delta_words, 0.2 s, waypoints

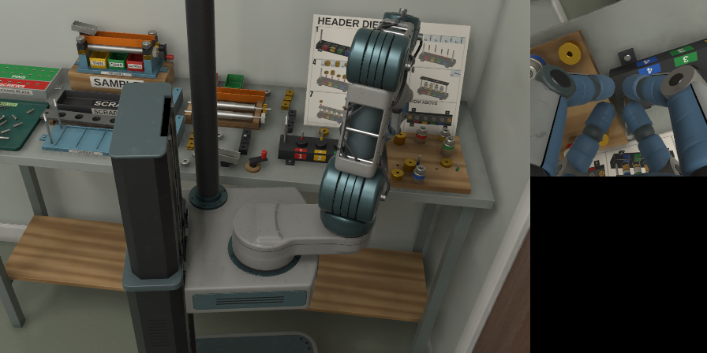R 306 837 1150, -1 100 0, -34 0 94, 18, tips 0 -18 157, 18 0 158, 0 19 158, -18 0 158. Base. Camera 963, 2 65 76, 100 -3 0

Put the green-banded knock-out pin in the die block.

R right 48 down 9 near 10 cw 4 tipright 1i500500500m500500500r500500500 B500500500
